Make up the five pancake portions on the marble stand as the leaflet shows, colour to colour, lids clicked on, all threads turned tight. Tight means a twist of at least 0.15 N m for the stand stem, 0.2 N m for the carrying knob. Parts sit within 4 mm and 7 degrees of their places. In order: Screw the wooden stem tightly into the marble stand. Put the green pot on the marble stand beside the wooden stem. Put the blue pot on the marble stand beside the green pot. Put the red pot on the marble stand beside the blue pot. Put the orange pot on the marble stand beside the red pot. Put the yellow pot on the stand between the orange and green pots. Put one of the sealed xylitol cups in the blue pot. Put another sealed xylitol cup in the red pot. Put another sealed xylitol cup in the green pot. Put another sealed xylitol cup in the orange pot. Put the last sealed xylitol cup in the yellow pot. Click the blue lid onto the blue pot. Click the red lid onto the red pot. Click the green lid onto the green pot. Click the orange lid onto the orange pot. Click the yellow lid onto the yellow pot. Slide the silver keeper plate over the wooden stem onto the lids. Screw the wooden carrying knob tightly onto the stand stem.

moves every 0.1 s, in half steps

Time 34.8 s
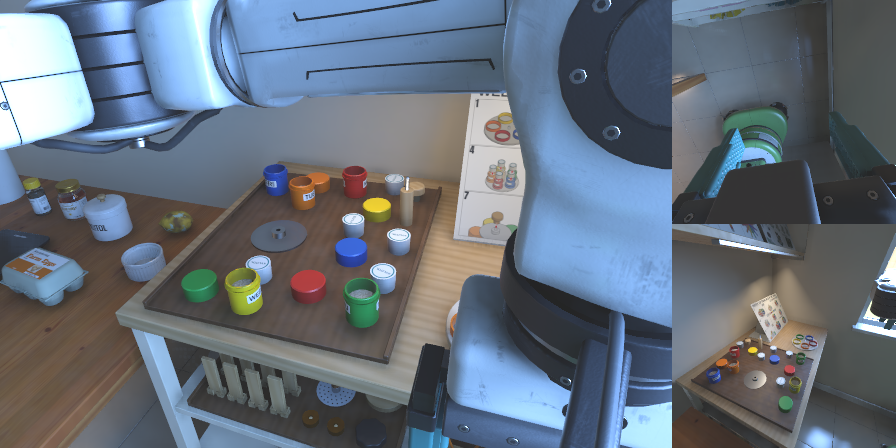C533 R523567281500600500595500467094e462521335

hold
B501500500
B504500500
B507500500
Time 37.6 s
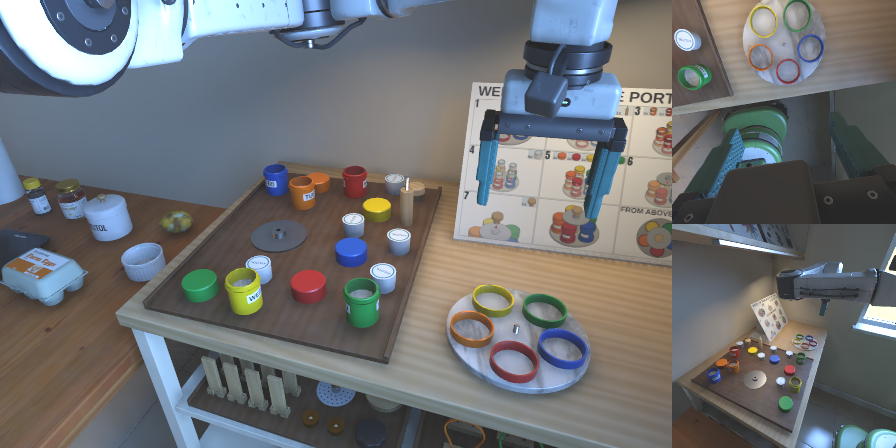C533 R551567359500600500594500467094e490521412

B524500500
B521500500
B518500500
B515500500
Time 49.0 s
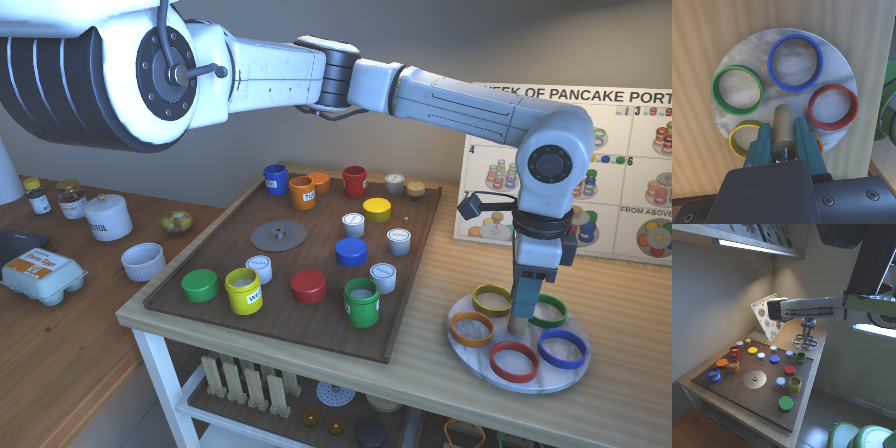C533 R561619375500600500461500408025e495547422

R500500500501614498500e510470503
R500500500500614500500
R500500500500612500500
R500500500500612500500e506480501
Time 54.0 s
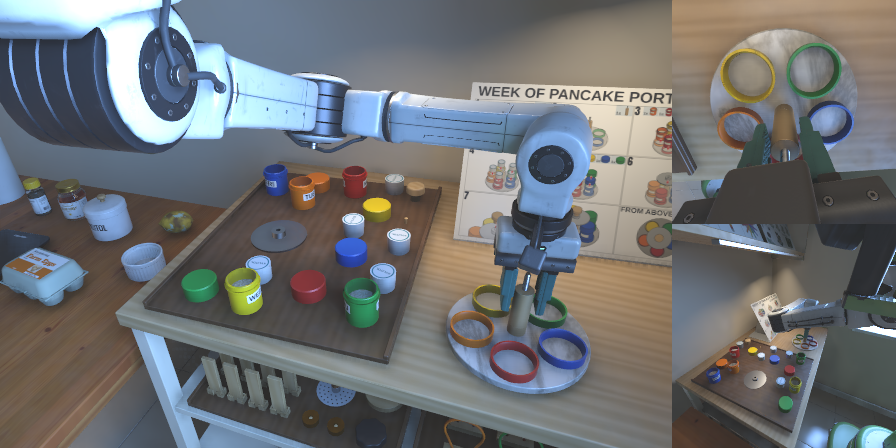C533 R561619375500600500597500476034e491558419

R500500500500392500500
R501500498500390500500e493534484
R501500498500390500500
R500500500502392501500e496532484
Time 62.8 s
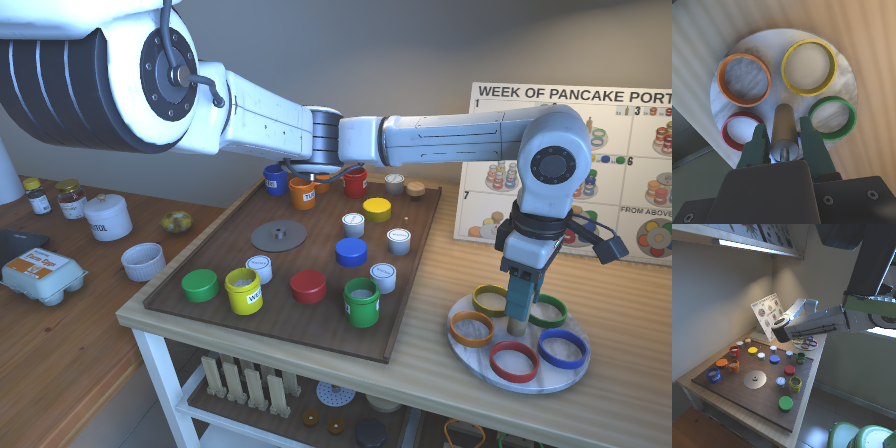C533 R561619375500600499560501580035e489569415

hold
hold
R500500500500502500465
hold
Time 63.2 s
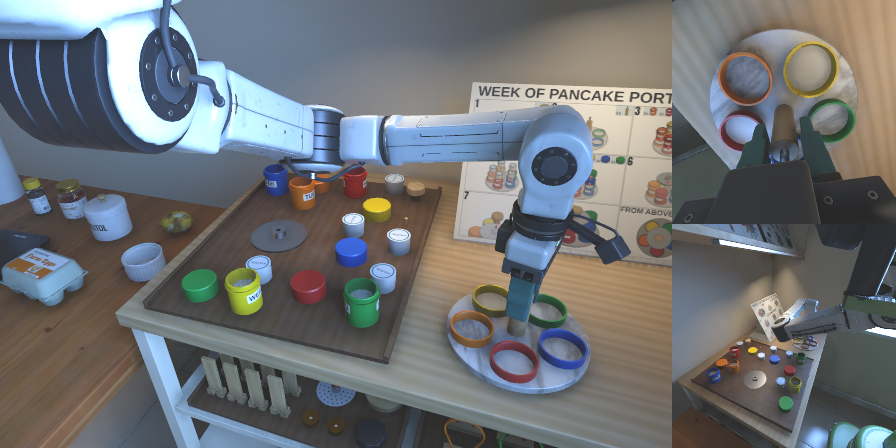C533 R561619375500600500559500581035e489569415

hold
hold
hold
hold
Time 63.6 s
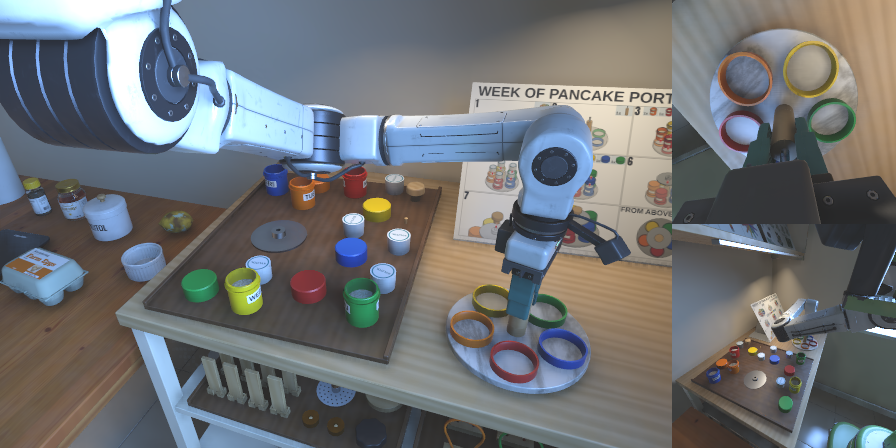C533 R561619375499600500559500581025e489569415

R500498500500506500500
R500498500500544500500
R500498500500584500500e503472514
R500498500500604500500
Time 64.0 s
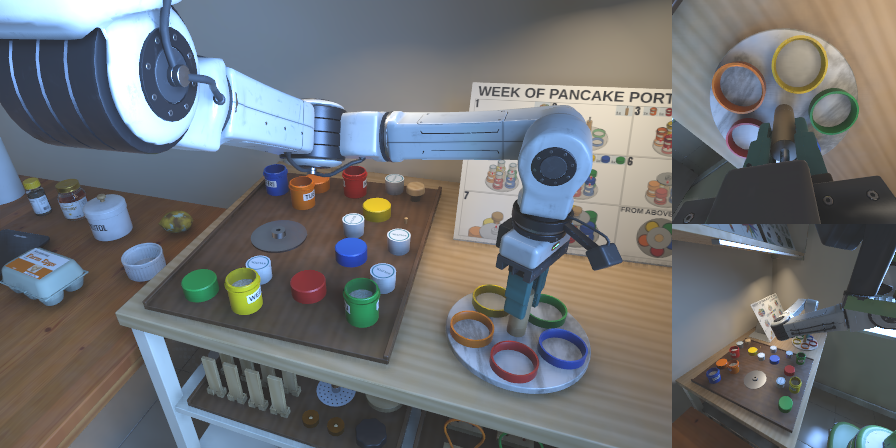C533 R561619375500600500581500559025e490566416

R500500500500608500500e508460519
R500498500500610500500
R500498500500610500500e508464514
R500498500500610500500
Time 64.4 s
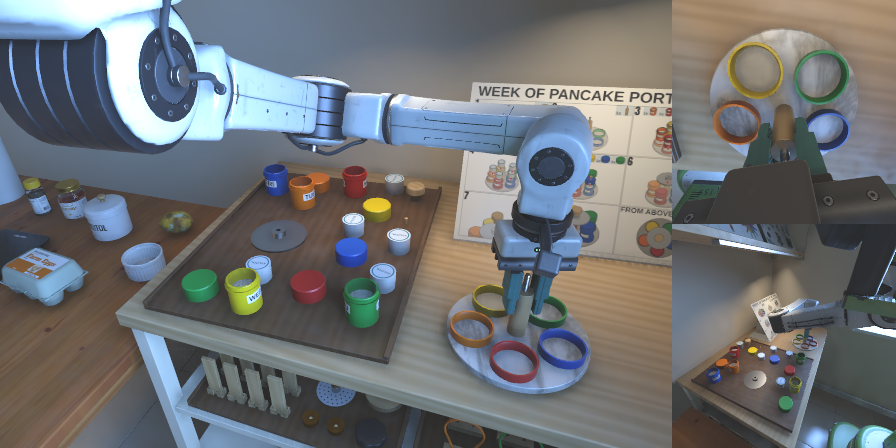C533 R561619375500600500599500483025e491558419

R500498500500608500500e508466510
R500498500500608500500
R500498500500610500500e509468508
R500498500500610500500
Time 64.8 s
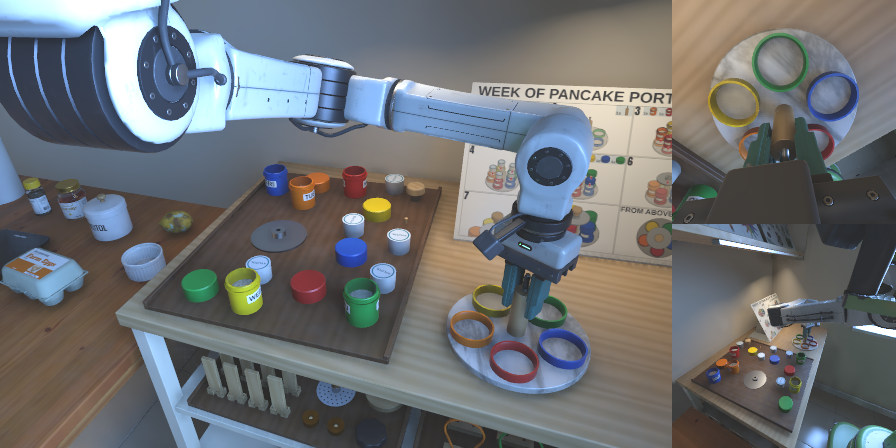C533 R561619375500600500565500424025e493552421

R500500500500608500500e508470507
R500500500500608500500
R500500500500610500500
R500498500500610500500e511474502
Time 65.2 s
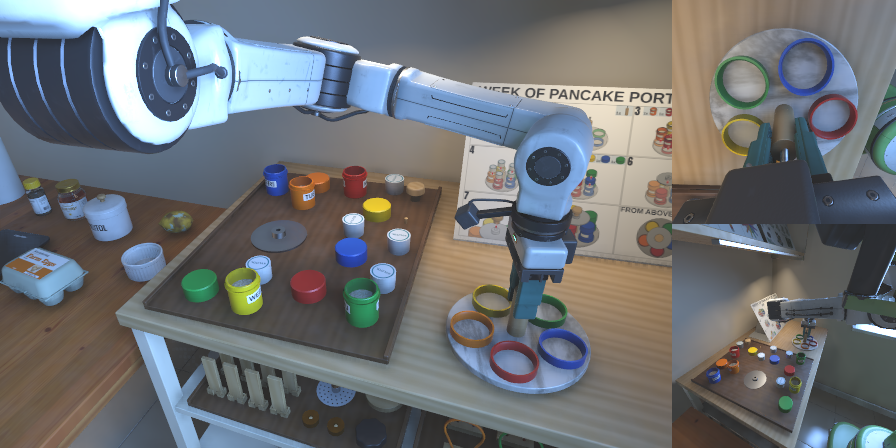C533 R561619375500600500480500402025e495547422

R500498500502610501500
R500498500502608501500
R500498500500608500500e509478501
R500498500500610500500
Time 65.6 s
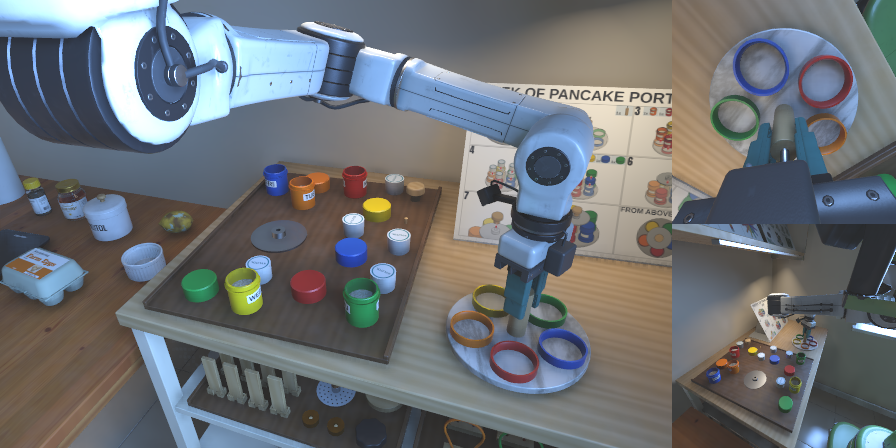C533 R561619375500600500416500446025e496542423

R500498500502610501500e509478501
R500498500500610500500
R500498500500608500500e510478499
R500500500502608501500
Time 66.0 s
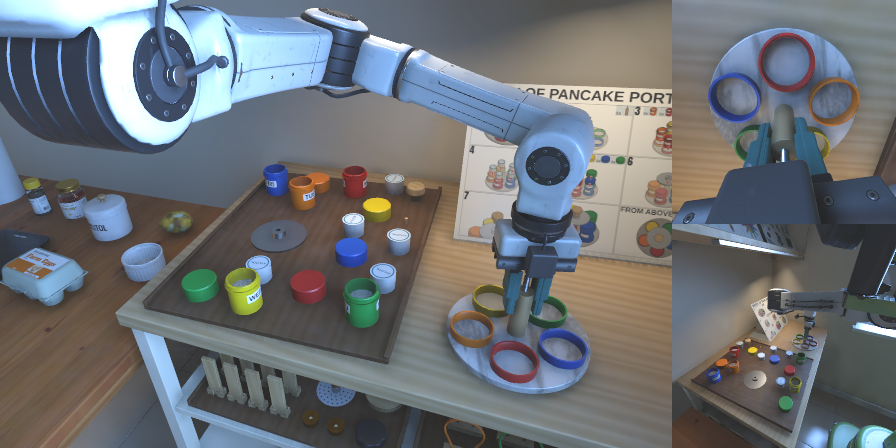C533 R561619375500600500403500523025e498538423

R500500500500610500500
R500498500500610500500e507480500
R500498500500610500500
R500498500500608500500
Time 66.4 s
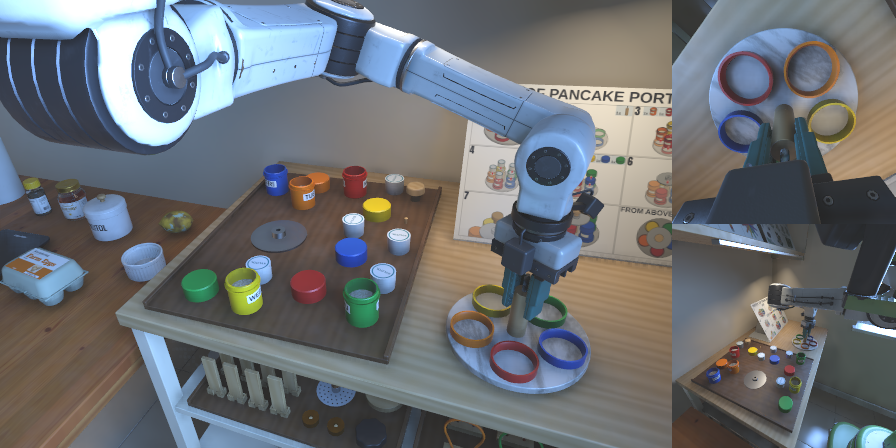C533 R561619375500600500440500580025e499534423

R500498500500608500500e505486499
R500498500500610500500
R500498500500602500500
R500498500500564500500e502488501
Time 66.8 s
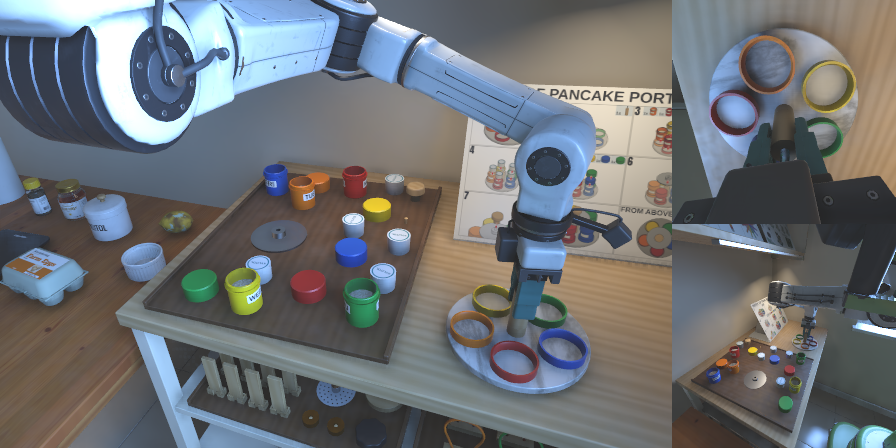C533 R561619375500600500524500597025e500532422

R500498500500524500500
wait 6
R500496500
hold
hold
R500496500500500500510
R500496500500500500509
hold
hold
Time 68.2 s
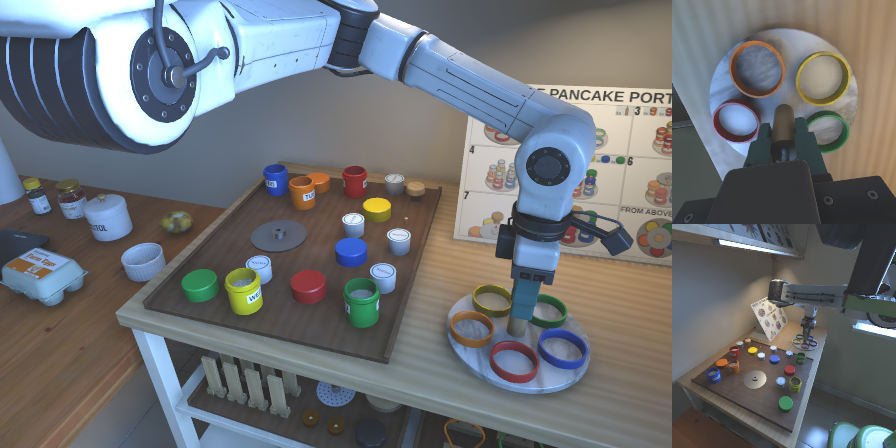C533 R561619375500600500534500594025e500531422

hold
hold
R498500499500476500500
R498500499500434500500
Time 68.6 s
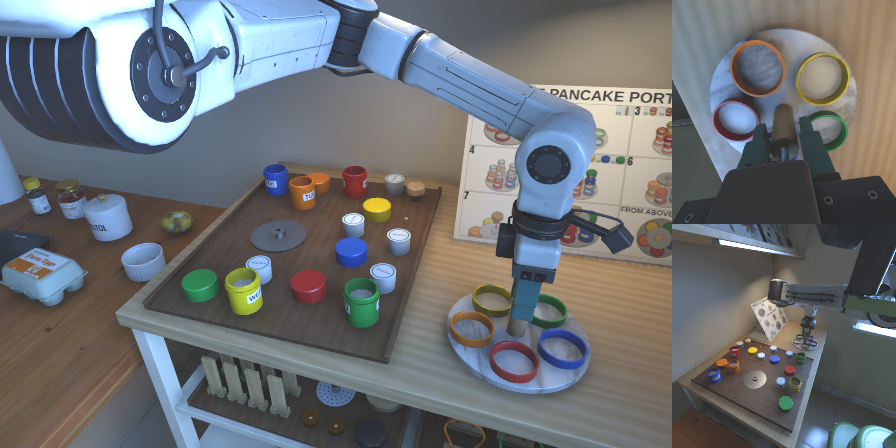C533 R561619375500600500528500596034e500531422

R500500500500404500500e498514499
R500500500500394500500
R500500500501392498500e498510499
R500500500500390500500
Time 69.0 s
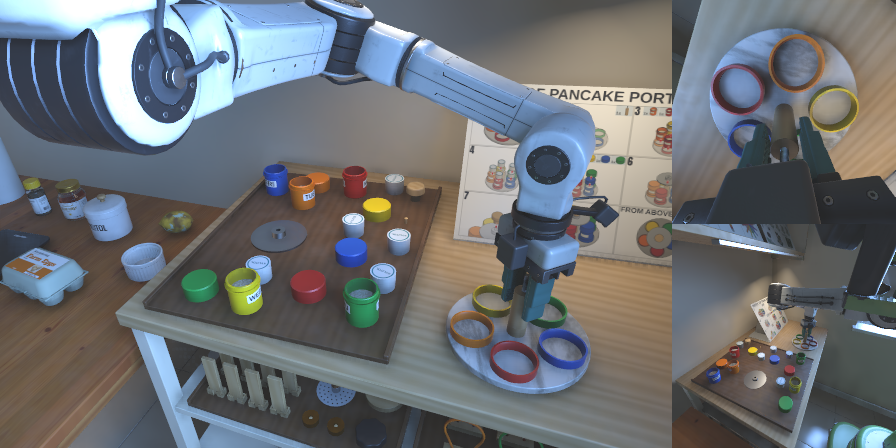C533 R561619375500600500456500590034e499534423

R498500499500390500500e498510499
R498500499500390500500
R500498500500392500500
R500500500500392500500e496516500
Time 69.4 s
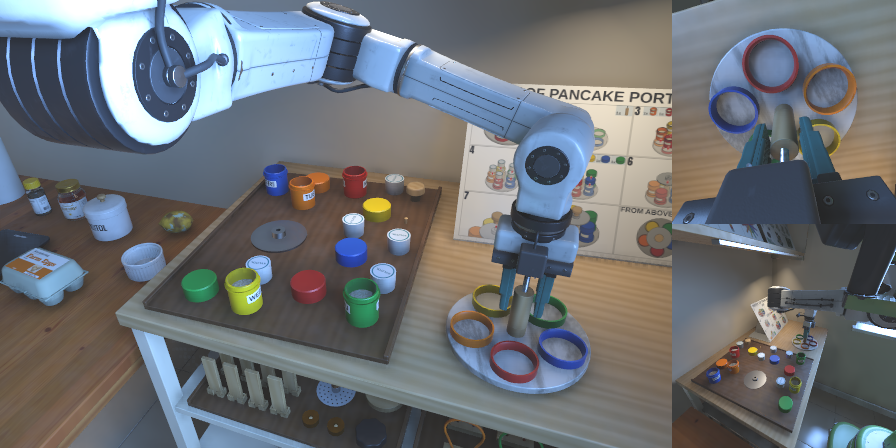C533 R561619375500600500405500530034e498537423

R500500500502390501500
R501498498500390500500e497516498
R500498500500392500500
R498500499500392500500e494518499
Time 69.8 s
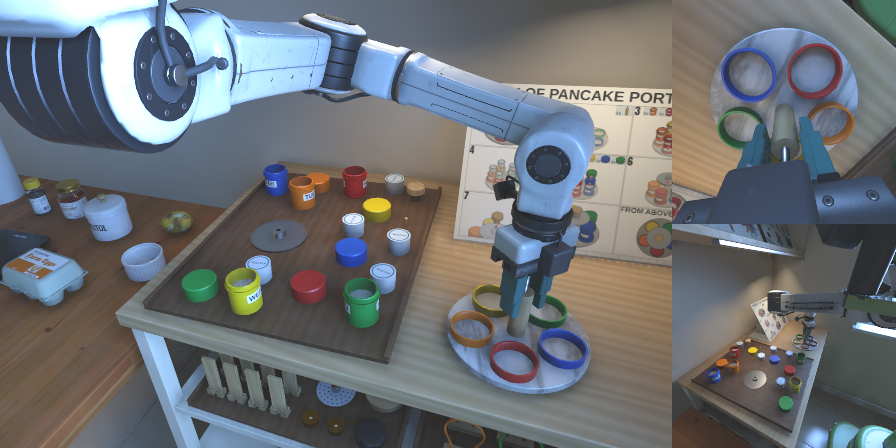C533 R561619375500600500412500453034e496541423

R500500500500390500500
R500500500500390500500e494520499
R500500500500392500500
R500498500500392500500e495520497
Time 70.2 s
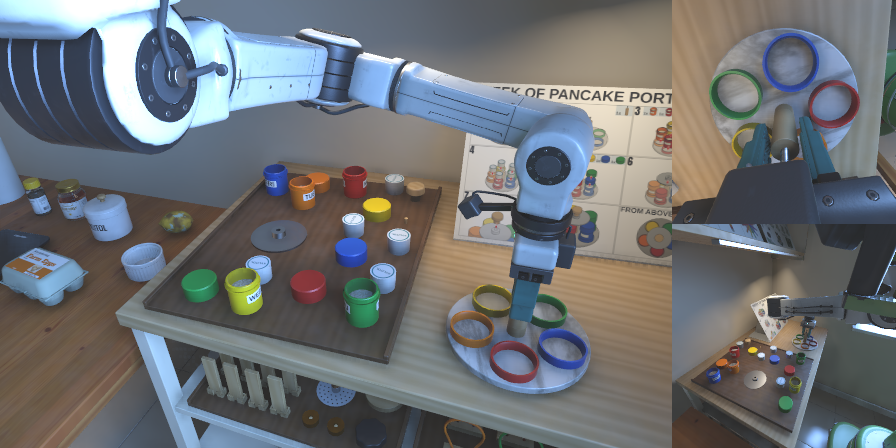C533 R561619375500600500463500407034e495545422

R498500499500390500500
R499500497500390500500
R501500498500392500500e494524494
R500498500500392500500
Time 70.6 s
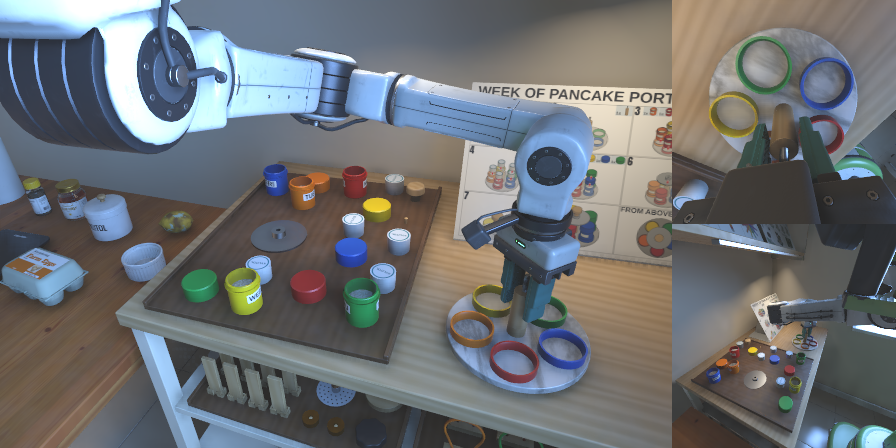C533 R561619375500600500550500413034e493551421

R500500500500390500500
R500500500500390500500e492528493
R500500500500392500500
R500500500500392500500
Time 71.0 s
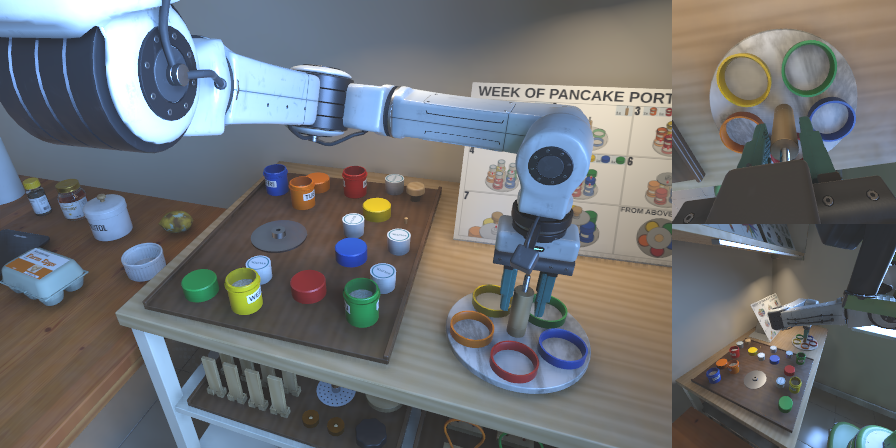C533 R561619375500600500594500466034e492557420

R500500500500390500500e493532489
R500500500500390500500
R500498500500392500500e494532487
R498500499500392500500
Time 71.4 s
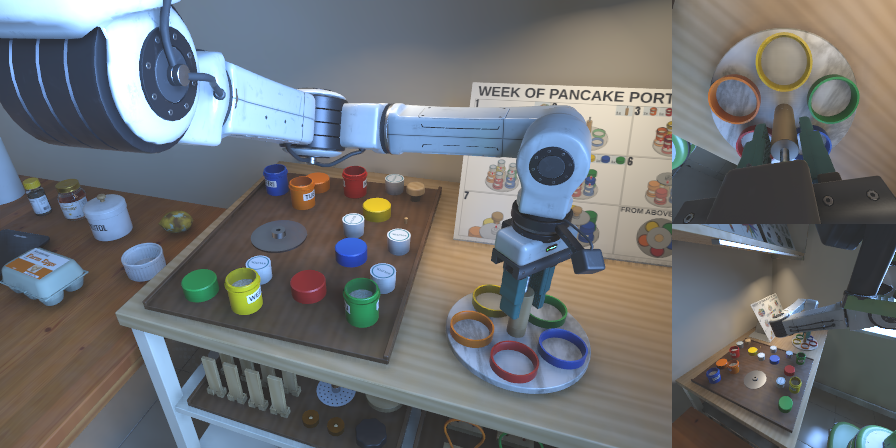C533 R561619375500600500585500553034e490564417

R500500500502416501500
R500500500502458501500
R501498498500488500500e500498500
hold
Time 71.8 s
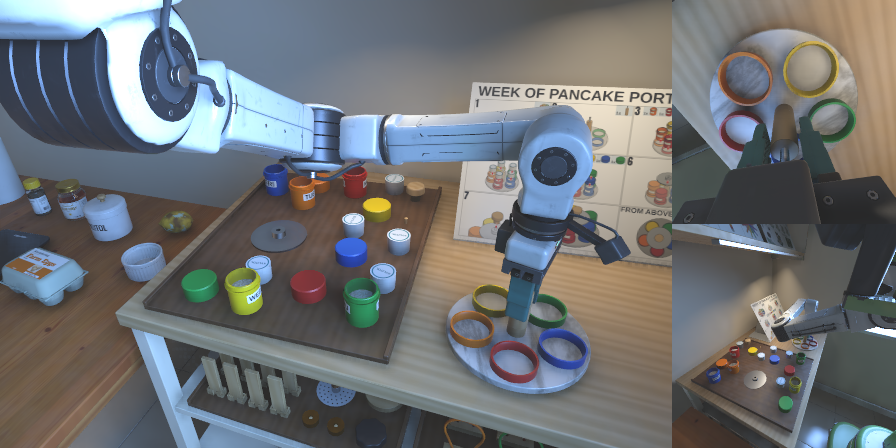C533 R561619375500600500558500581034e489568415

R500500500
hold
hold
R500498500500500500466
hold
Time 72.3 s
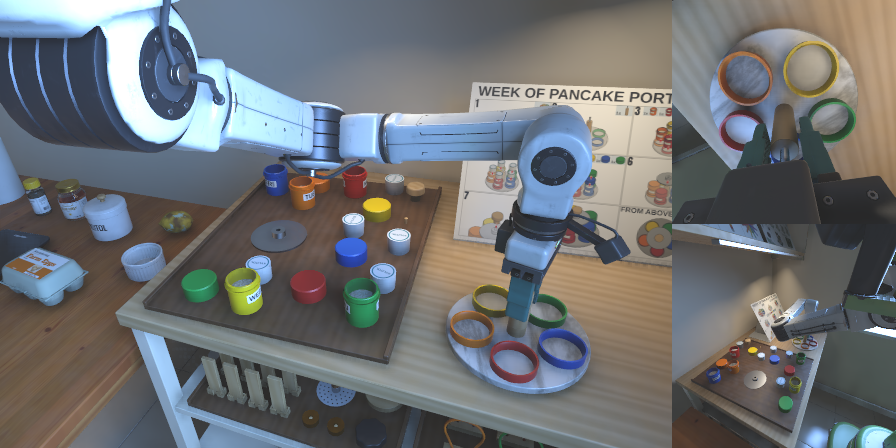C533 R561619375500600500559500581034e489568415

hold
hold
hold
hold
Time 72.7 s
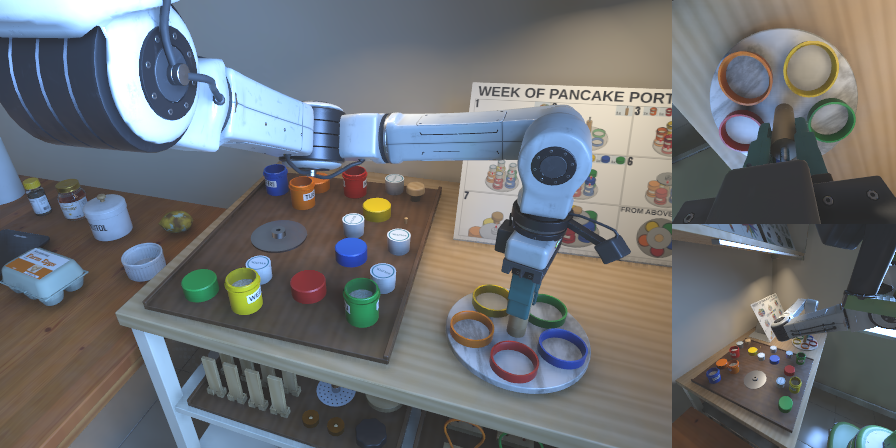C533 R561619375500600500559500581025e489568415

R500500500500508500500
R500500500500544500500
R500500500500584500500e505470515
R500500500500606500500
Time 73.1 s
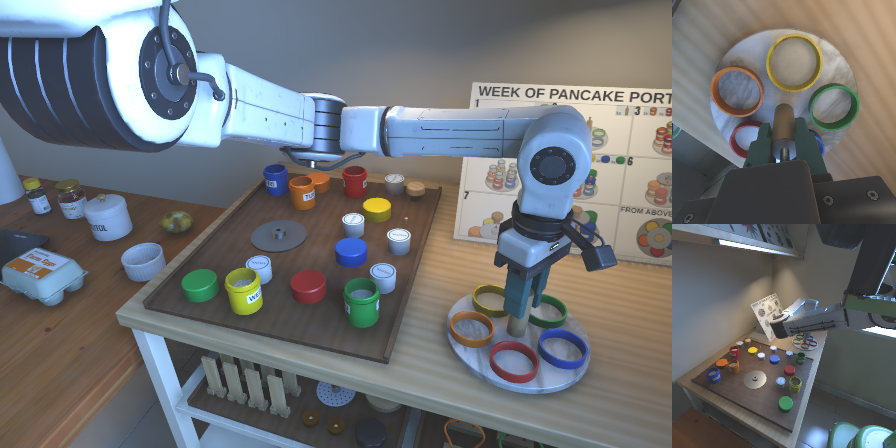C533 R561619375500600500586500551025e490565417

R500500500500610500500e509462517
R500500500500608500500
R500500500500608500500e509464512
R500500500500610500500
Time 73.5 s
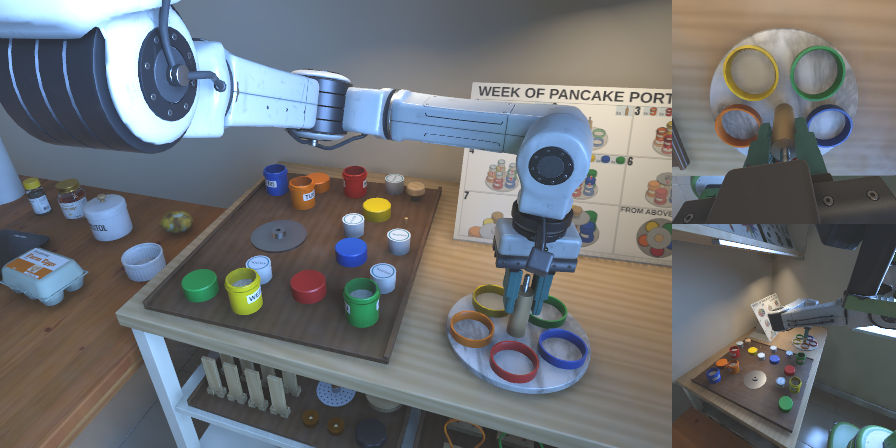C533 R561619375500600500596500473025e492557420

R500500500500610500500e508466510
R500500500500608500500
R500500500500608500500
R500500500500610500500e508470507
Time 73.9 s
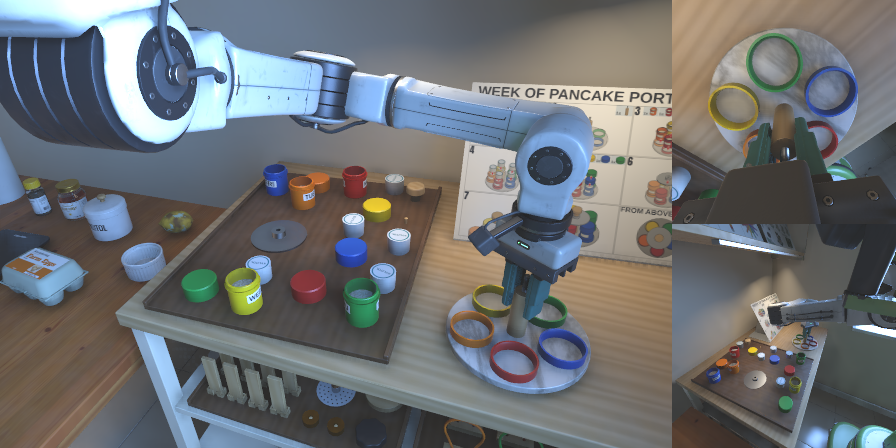C533 R561619375500600500548500412025e493551421

R500500500500610500500
R500500500500608500500
R500500500500608500500e510474503
R500500500500610500500
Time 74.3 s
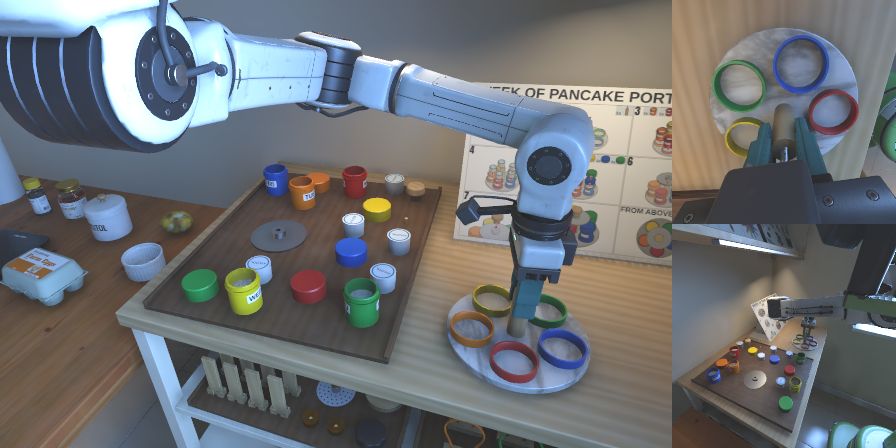C533 R561619375500600500471500404025e495546422

R500500500500610500500e507474504
R500500500500610500500
R500500500500608500500
R500500500500608500500e506480501
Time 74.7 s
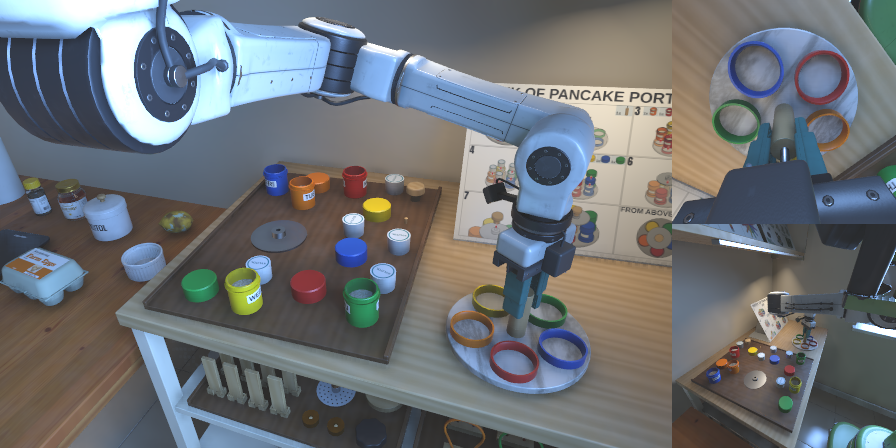C533 R561619375500600500411500454025e496541423

R500500500500610500500
R500500500500610500500e506478501
R500500500500610500500
R500500500500610500500
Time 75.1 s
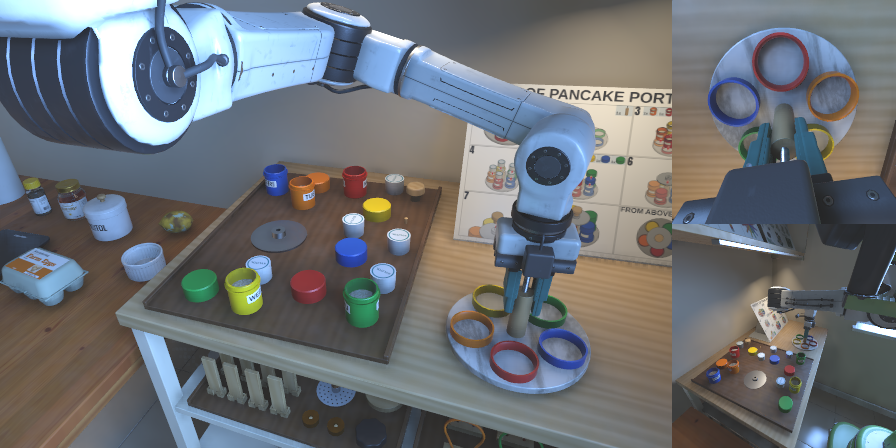C533 R561619375500600500405500533025e498537423

R500500500500608500500e508484498
R500500500500608500500
R500500500500610500500
R500500500500610500500e508484498
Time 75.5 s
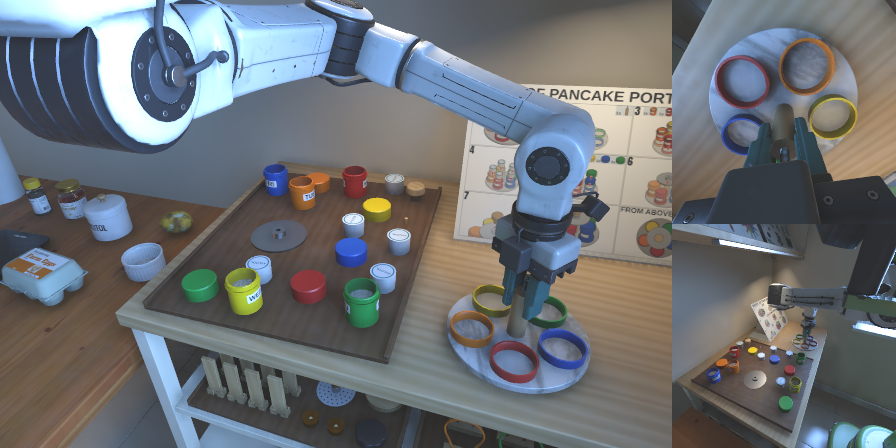C533 R561619375500600500458500591025e499534423

R500500500500608500500
R500500500500608500500
R500500500500602500500e507492497
R500500500500566500500
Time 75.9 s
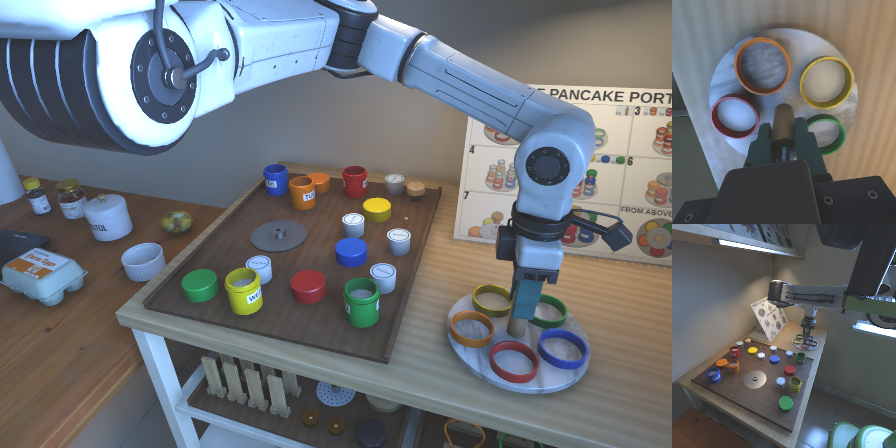C533 R561619375500600500530500595025e500532423

hold
R500500500500504500500
hold
R500500500500500500510
hold
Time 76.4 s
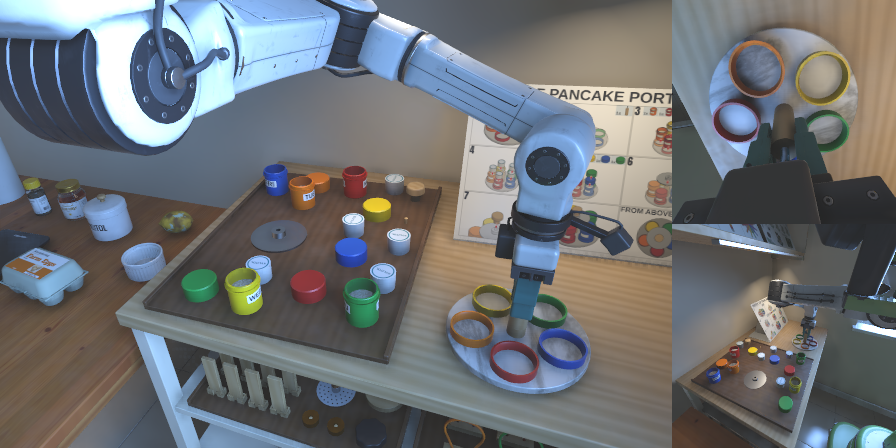C533 R561619375500600500534500594025e500531422

hold
hold
hold
hold
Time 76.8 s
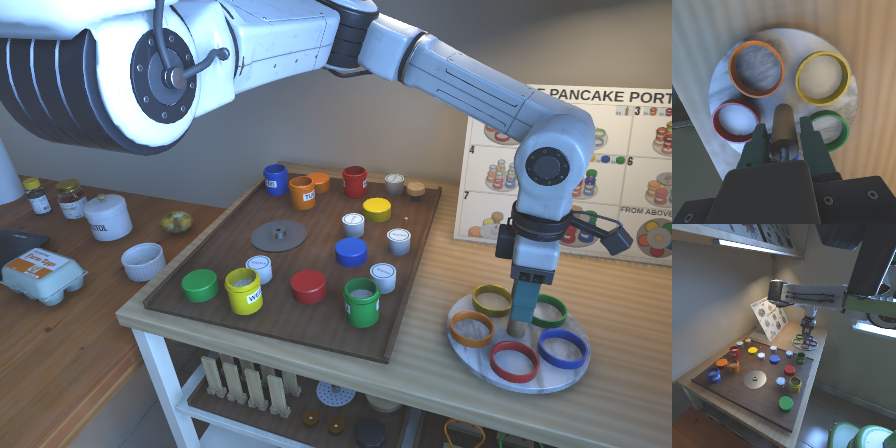C533 R561619375500600500534500594035e500531422

R498500499500492500500
R498500499500454500500
R500498500500414500500e497506501
R500498500500392500500
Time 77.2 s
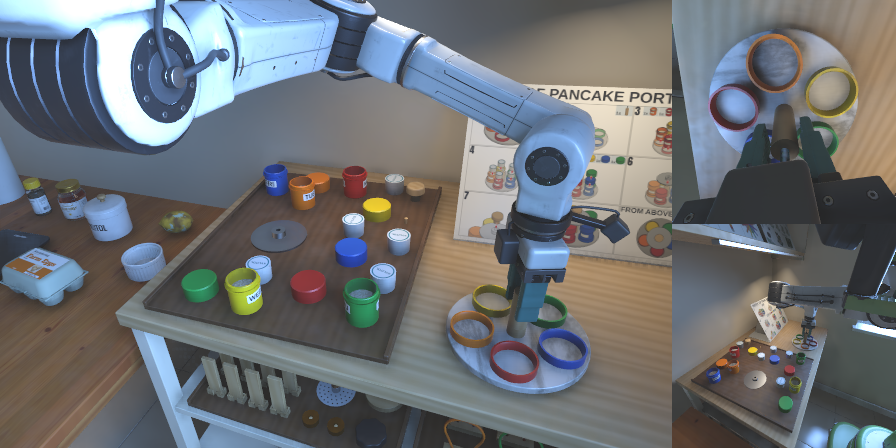C533 R561619375500600500493500600035e500532423

R500500500500388500500e497506501
R500500500500388500500
R500498500502388501500
R500500500500386500500e496516500
